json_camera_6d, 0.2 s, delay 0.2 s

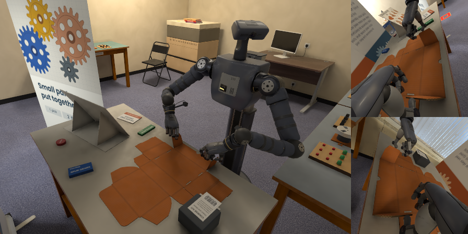R -6 119 1195, 0 92 39, 23 38 -90, 26, tips 17 20 105, 16 78 108, 6 44 74, -10 40 66, -22 39 60. L 173 215 1034, -13 85 51, 95 26 -17, 25, tips 18 -20 105, 16 -77 108, 6 -44 74, -10 -40 66, -22 -39 59. Base. Camera 1559, 3 -87 -49
{"right": {"position": [-0.006, 0.119, 1.195], "rotation": [0.974, -0.087, 0.210, 0.227, 0.382, -0.896], "gripper": 0.026, "thumb": [0.017, 0.020, 0.105], "index": [0.016, 0.078, 0.108], "middle": [0.006, 0.044, 0.074], "ring": [-0.010, 0.040, 0.066], "little": [-0.022, 0.039, 0.060]}, "left": {"position": [0.173, 0.215, 1.034], "rotation": [0.279, -0.465, 0.840, 0.951, 0.256, -0.174], "gripper": 0.025, "thumb": [0.018, -0.020, 0.105], "index": [0.016, -0.077, 0.108], "middle": [0.006, -0.044, 0.074], "ring": [-0.010, -0.040, 0.066], "little": [-0.022, -0.039, 0.059]}, "base": [0.000, 0.000, 0.000]}

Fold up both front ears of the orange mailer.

{"right": {"position": [0.018, 0.130, 1.171], "rotation": [0.990, -0.134, 0.054, 0.085, 0.244, -0.966], "gripper": 0.030, "thumb": [0.019, 0.015, 0.106], "index": [0.016, 0.078, 0.108], "middle": [0.006, 0.044, 0.075], "ring": [-0.010, 0.040, 0.067], "little": [-0.021, 0.039, 0.060]}, "left": {"position": [0.148, 0.200, 1.052], "rotation": [0.174, -0.585, 0.792, 0.947, 0.320, 0.028], "gripper": 0.030, "thumb": [0.018, -0.016, 0.106], "index": [0.015, -0.077, 0.108], "middle": [0.006, -0.044, 0.074], "ring": [-0.010, -0.040, 0.066], "little": [-0.021, -0.039, 0.059]}, "base": [0.000, 0.000, 0.000]}
